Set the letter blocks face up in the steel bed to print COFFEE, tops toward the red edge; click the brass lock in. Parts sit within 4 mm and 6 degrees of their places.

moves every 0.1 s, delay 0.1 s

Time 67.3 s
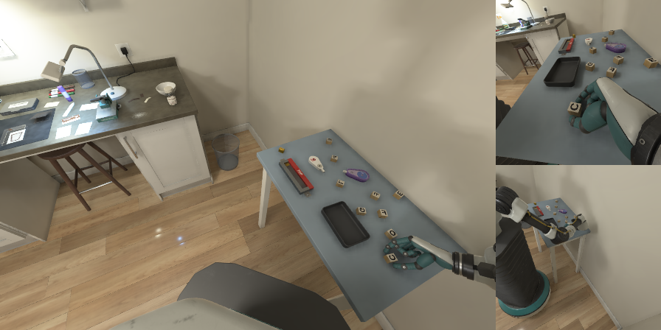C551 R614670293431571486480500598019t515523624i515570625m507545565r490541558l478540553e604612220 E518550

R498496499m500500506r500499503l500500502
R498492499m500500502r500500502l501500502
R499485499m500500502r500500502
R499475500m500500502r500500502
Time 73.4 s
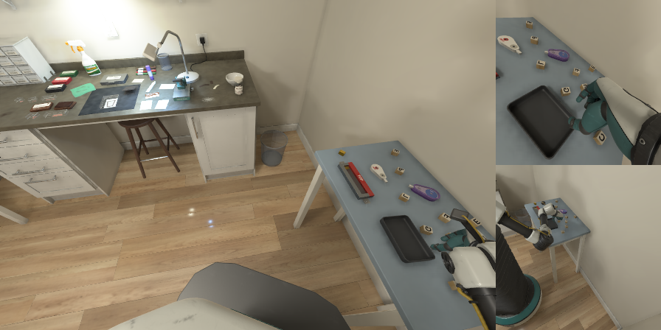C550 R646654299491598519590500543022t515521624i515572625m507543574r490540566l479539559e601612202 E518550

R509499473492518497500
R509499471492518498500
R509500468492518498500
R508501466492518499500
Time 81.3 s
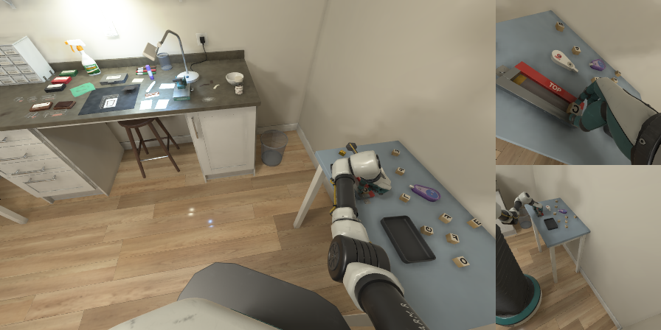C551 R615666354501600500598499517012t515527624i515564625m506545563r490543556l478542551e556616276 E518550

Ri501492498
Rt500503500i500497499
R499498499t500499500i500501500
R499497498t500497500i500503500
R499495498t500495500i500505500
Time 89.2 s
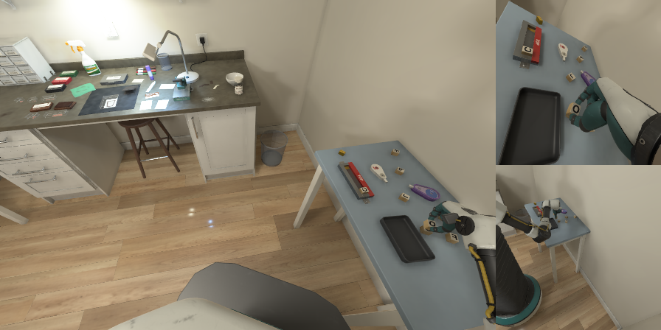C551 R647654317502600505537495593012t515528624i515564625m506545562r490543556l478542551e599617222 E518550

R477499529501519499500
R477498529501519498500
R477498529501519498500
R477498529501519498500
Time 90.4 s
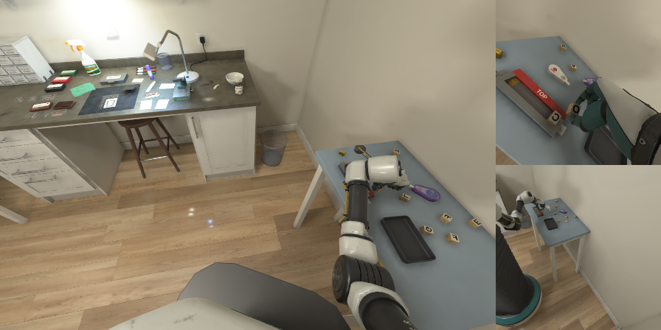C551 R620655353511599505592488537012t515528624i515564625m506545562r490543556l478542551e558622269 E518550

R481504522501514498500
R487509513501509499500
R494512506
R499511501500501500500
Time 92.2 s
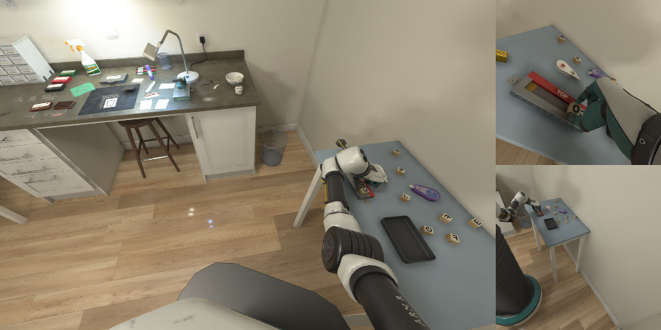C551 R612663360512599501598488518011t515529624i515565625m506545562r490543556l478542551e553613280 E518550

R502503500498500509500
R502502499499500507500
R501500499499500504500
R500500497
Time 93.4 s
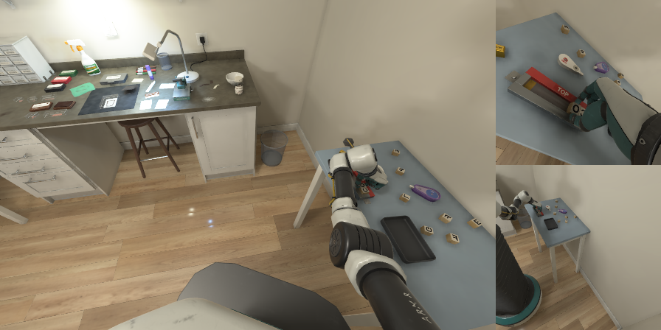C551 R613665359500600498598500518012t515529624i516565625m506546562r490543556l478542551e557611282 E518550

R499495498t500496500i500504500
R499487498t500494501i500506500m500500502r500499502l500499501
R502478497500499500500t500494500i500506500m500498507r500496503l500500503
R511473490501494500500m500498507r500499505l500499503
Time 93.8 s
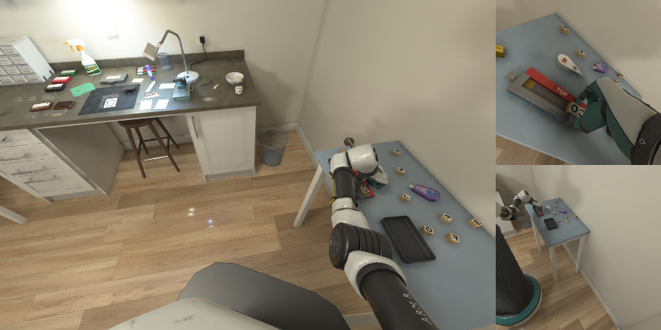C551 R614664359500600498598500518018t515524624i515569625m506546563r490543556l478542551e557611281 E518550

R522475480501489500500m500499508r500499503l501498506
R531483471500485500500m500500505r500501505
R536491466500482500500m500500504r500499505l500500503
R539497464500480500500l500500502
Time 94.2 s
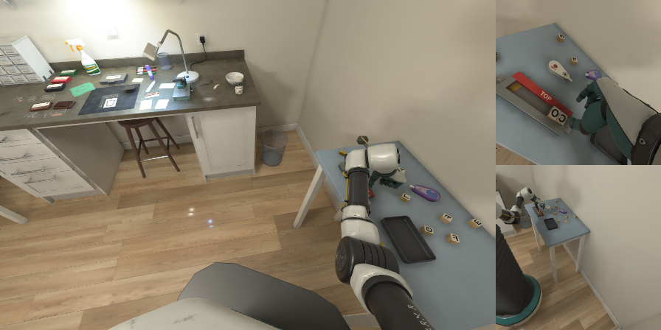C551 R622655352500600499595500530023t515521624i515573625m506543572r490541561l478539557e562617274 E518550

R539498464500480500500r500500502
R538497465500480500500r500500501
R538497465500481500500
R539498465500481500500
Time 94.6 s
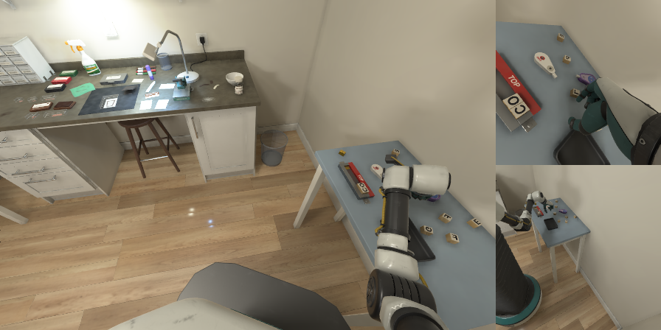C551 R638655338500600499583500556023t515520624i515573625m506543574r490540565l478539559e576623258 E518550

R539498465501481500500
R538498465501480500500
R538498465501480500500
R538499465500481501500
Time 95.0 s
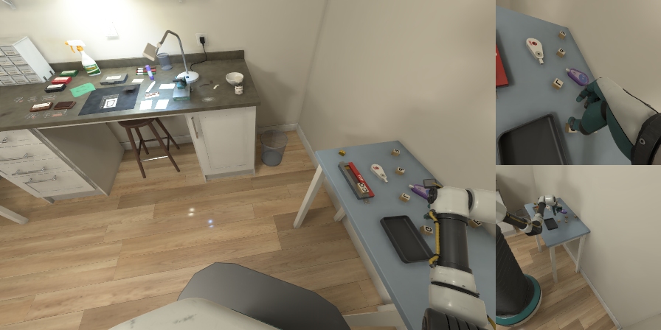C551 R654655325501600500564500576023t515520624i515573625m506543574r490540566l478539559e593619241 E518550

R536501467500482501500
R530506472500485500500
R522512479501488500500
R511515488501493500500
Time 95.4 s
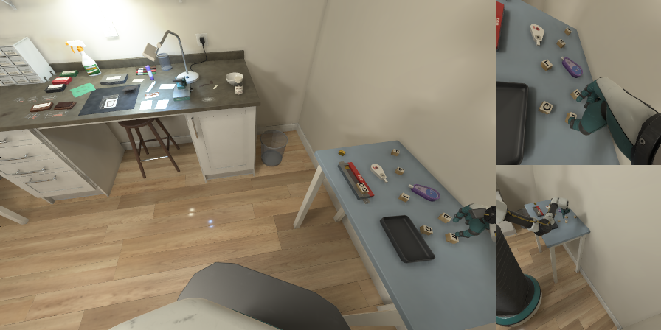C551 R669656312500600499543500590023t515520624i515573625m506543574r490540566l478539559e605610230 E518550

R504514495
R499509499
hold
hold
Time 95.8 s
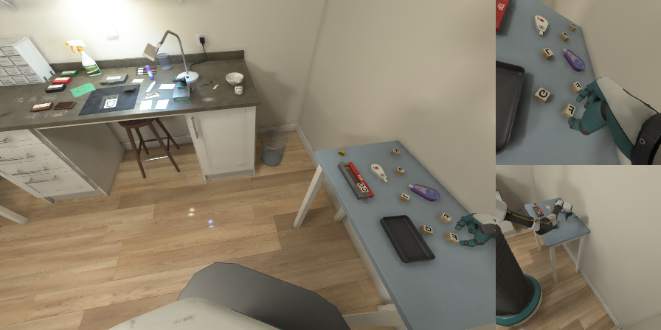C551 R673662309500600500538500593023t515520624i515573625m506543574r490540566l478539559e606609231 E518550

R498503501
R498508502
R498510502
R499509501
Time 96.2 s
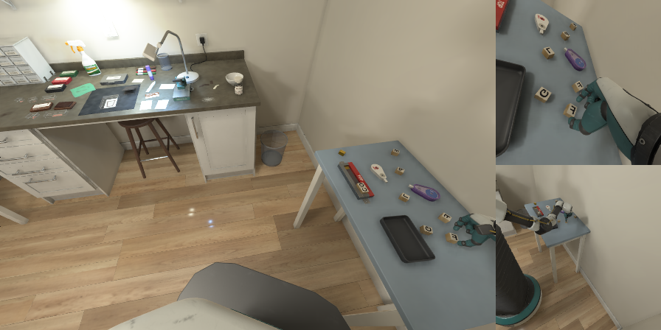C551 R673664309500600500538500593023t515520624i515573625m506543574r490540566l478539559e606609232 E518550

R499506499
R499503499
hold
hold
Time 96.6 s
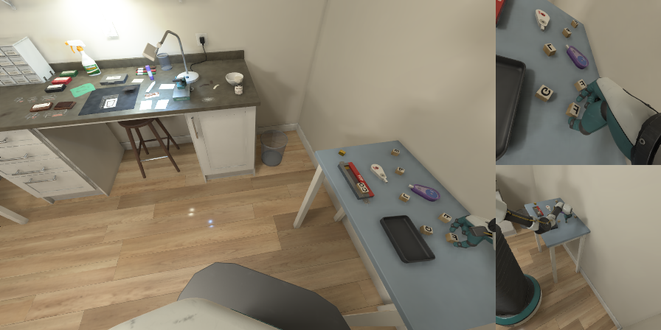C551 R673667309500600500538500593023t515520624i515573625m506543574r490540566l478539559e605610234 E518550

hold
Rt500509501i500495500
hold
Rt500504500i500495500
Rt500503500i500495500
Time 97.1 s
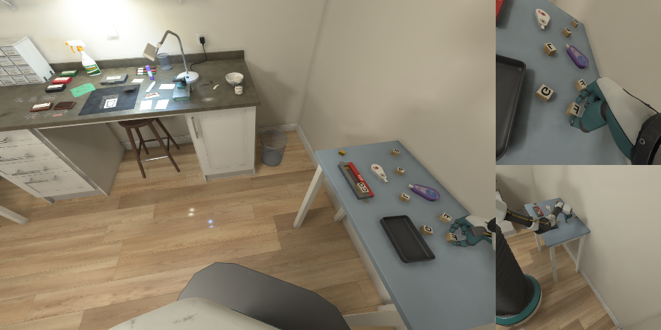C551 R673668309500600500538500593015t515526625i515570625m507543574r490540566l478539559e605610234 E518550

Rt500500499i500497500
Rt500506499i500495499m500500499
Rt501512497i501490497m500500497r500500497l501500498
Rt501515496i502487496
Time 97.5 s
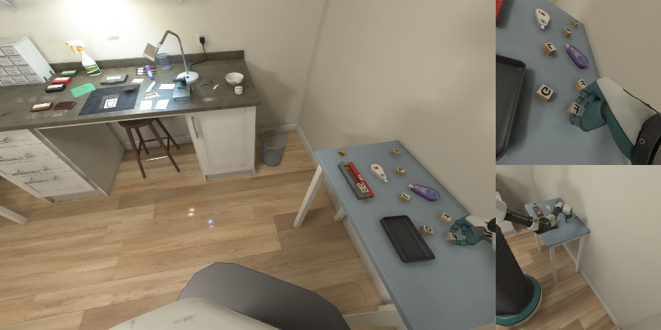C551 R673668309500600500538500593012t515528624i515567626m507543574r490540566l478539559e605610234 E518550

R498493499m500500497r500500497l501501497
R498484500t501514496i502487496m500500497r500500497
R494474503500502500500m500500497l500500498
R488468510500505500500m500500497r500500497l500500498
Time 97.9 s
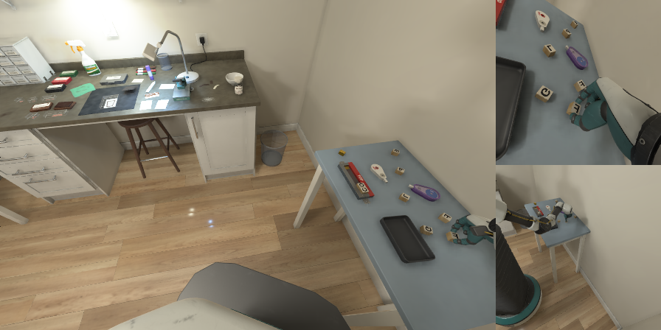C551 R672665309500600500538499593010t515530624i516566625m507544570r490540562l479540556e605610233 E518550

R478472519501510499500
R469480528502514499500m500500497r500501497l500501498
R463490533502516499500
R461495536502517499500m500500497r500501498l500501498
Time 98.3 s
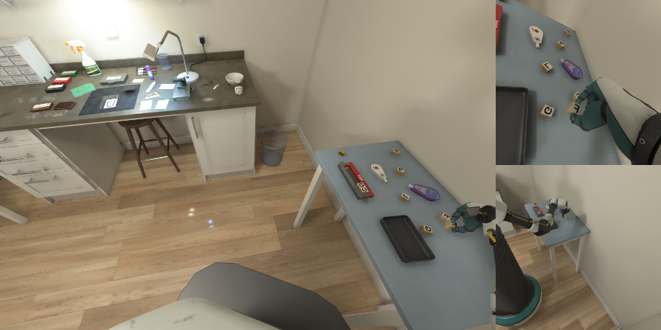C550 R665655317501600502549498587010t515530624i516565625m507544567r490540559l479540554e602613232 E518550

R461498536502518499500
R461498536502518498500m500501498r500501498l500501498
R461499536501518498500
R461499536501518498500
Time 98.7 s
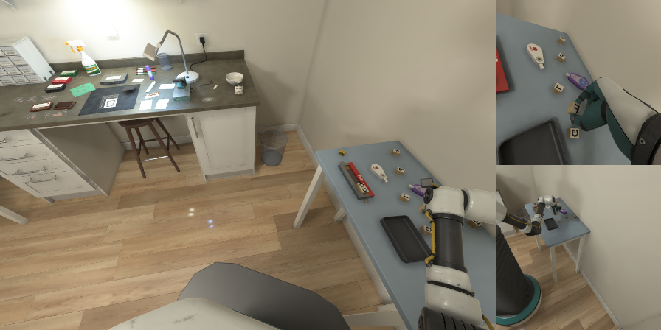C551 R650654331503600504569495572010t515530624i515565625m507544564r490541557l478542552e588622245 E518550

R460498537501518497500r499502500
R460498537501518497500
R459498538501519497500
R460498537501519497500
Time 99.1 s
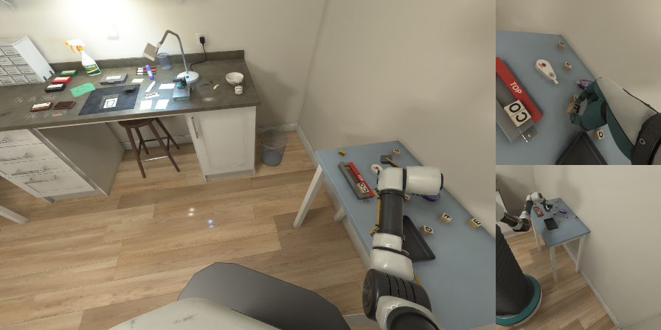C551 R634654346507600504585492552010t515530624i515565625m507545563r490543556l478542551e570623262 E518550

R459499537501518497500
R461500536501517497500
R466502531501515497500
R475505522501512498500
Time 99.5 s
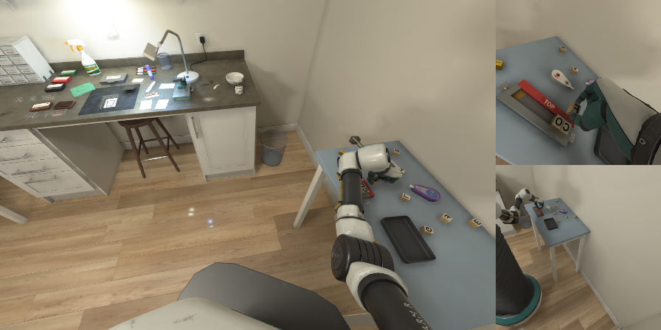C551 R618655361512599503595488529010t515530624i515565625m507545563r490543556l478542551e557614278 E518550

R485509512501507499500
R494512505
R498511500500501500500
hold
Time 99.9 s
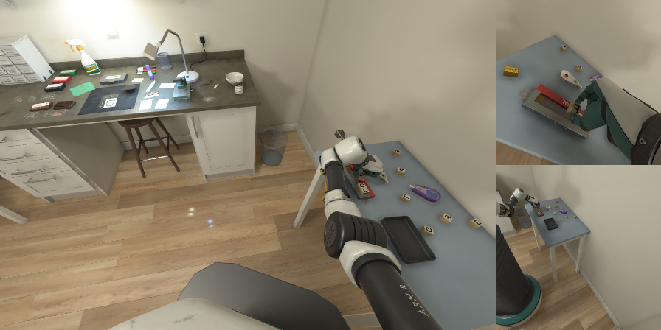C551 R612659367514599502597486518010t515530624i515565625m507545563r490543556l478542551e554606286 E518550

hold
hold
R498502496500501500500
R499505494499501499500
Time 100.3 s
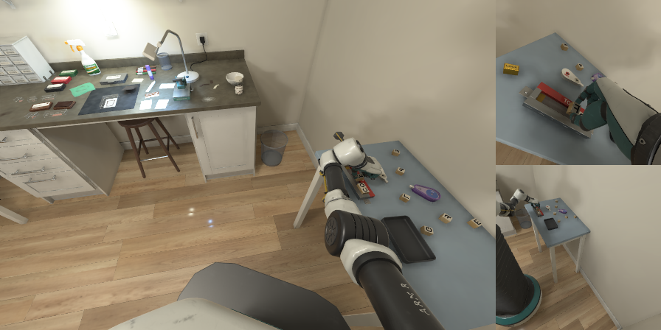C551 R612660367514599502597486517010t515530624i515565625m507545563r490543556l478542551e554606286 E518550

R499506494499501499500
R499503496
R497501497
R496500498
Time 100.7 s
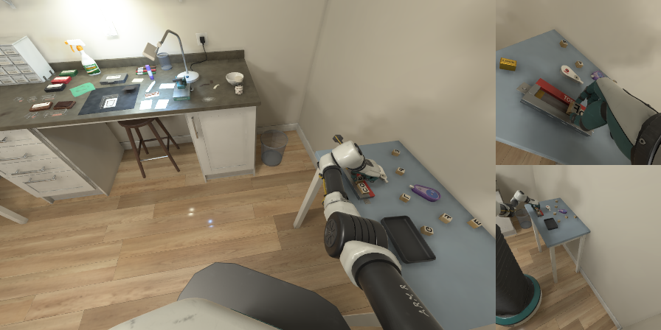C551 R611663366515599501598485516010t515530624i515565625m507545563r490543556l478542551e554607285 E518550

R497500499500500503500
R499501500499500506500
R502502500498500508500
R503502500498500509500
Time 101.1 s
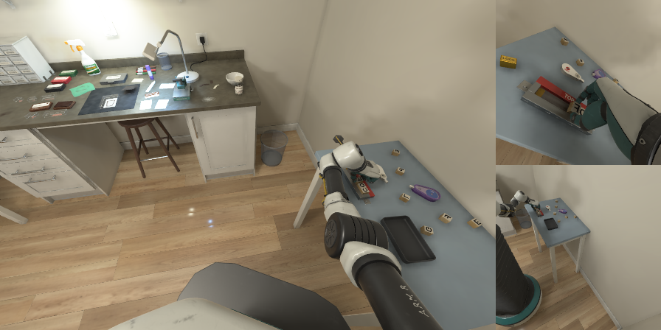C551 R611664366511599501598489516010t515531624i515567625m507545563r490543556l478542551e554606286 E518550

R502501499499500507500
R501500499500500504500
R499499498500500502500
R500498497
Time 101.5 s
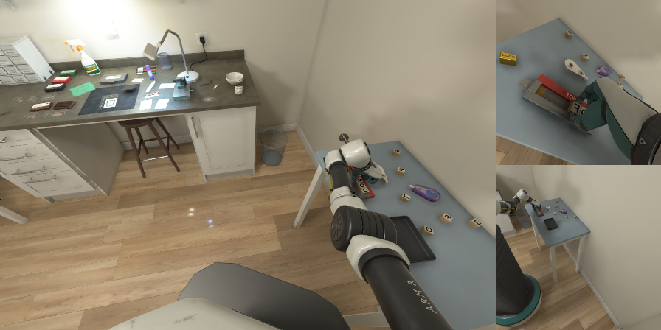C551 R612665365502600499599498516010t515531624i515566625m507545563r490543556l478542551e557603288 E518550

hold
hold
hold
R499498499t501506498i501493498
R499498498t500501500i500499500
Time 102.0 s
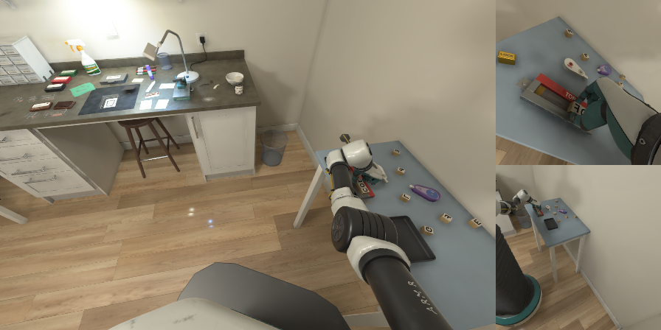C551 R612666365501600499599499516010t515531624i515566625m507545563r490543556l478542551e557604287 E518550

R499497498t500498500i500502500
R499495498t500496500i500504500
R498489499t500492500i500506500m500499503r500499502l500499501
R499482499m500500506r500498506l501497503
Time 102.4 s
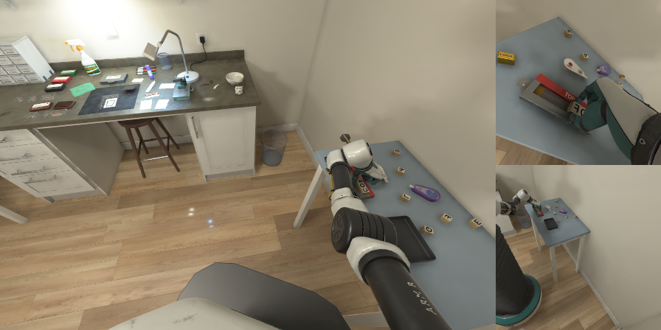C551 R612665365501600499599499516014t515528624i515569625m507545563r490543556l478542551e557604287 E518550

R500476497500499500500i500502500m500498507r500499504l500499504
R502473493500497500500m500500506r500497504l500499503
R505479489500494500500m499500505r500499504l501499505
R507489486500492500500r500498503
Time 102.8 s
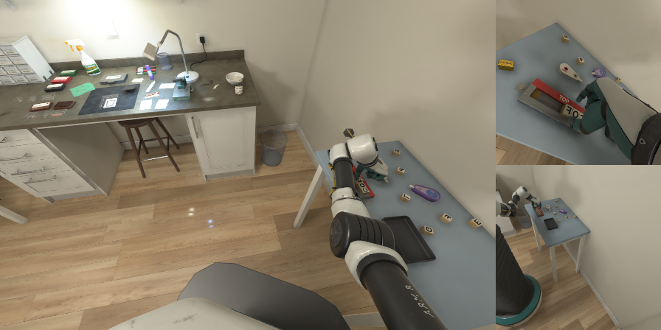C551 R613657364501600499598499518022t515521624i515573625m507543570r490541561l478540555e557607285 E518550

R507496487500493500500m500500502r500500502l501500504
R505497491500495499500r500500502l500500502
Rm500500501
R500498498500499500500
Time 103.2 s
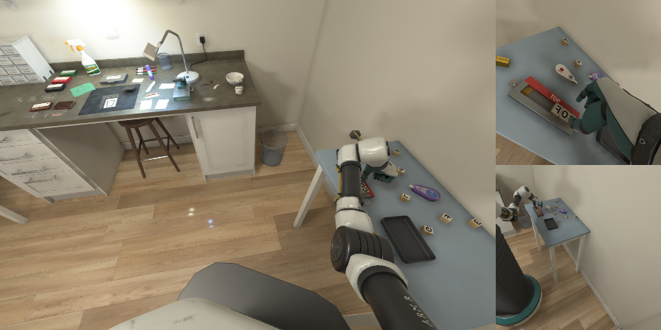C551 R616654359501600499596499527022t515521624i515573625m506543573r490540565l479539559e558613280 E518550

R499498499
hold
hold
hold
B500499501
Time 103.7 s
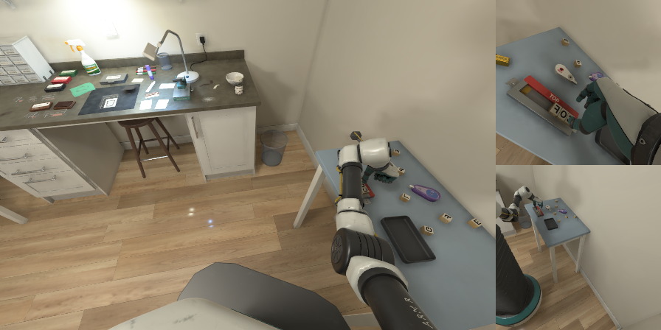C551 R616654359501600499596499528022t515521624i515573625m506543574r490540566l479539560e558613279 E518550

B500494509
B500483525
B501471543
B502462557
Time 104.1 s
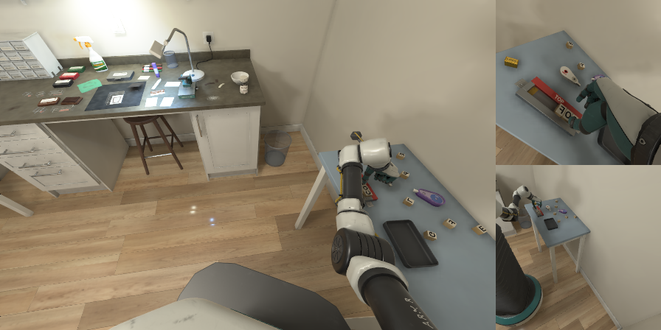C551 R617654358502600499596499528022t515521624i515573625m506543574r490540566l479539560e560613278 E518550

B503455566
B503453568
B503455565
B502461558
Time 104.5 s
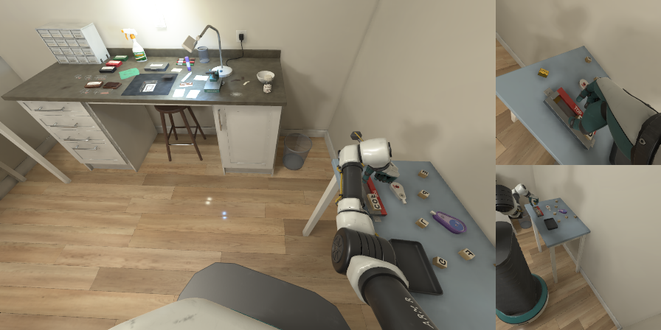C551 R616655359501600499596499528022t515521624i515573625m506543574r490540566l479539560e556613279 E518550

B501470546
B501482528
hold
hold
